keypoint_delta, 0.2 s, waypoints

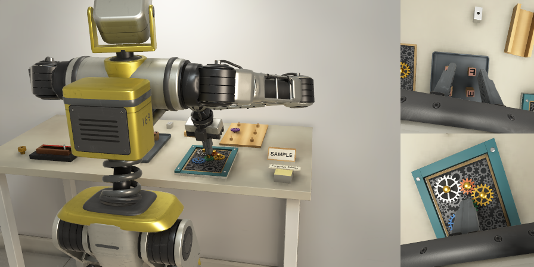R 10 545 1307, 13 93 34, 93 0 -36, 0. L -204 482 1521, 16 91 38, 93 0 -38, 40. Base. Camera 1387, -1 35 94, 100 3 0

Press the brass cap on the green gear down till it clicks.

R500513501500500499500500499 L500500500 B500500500
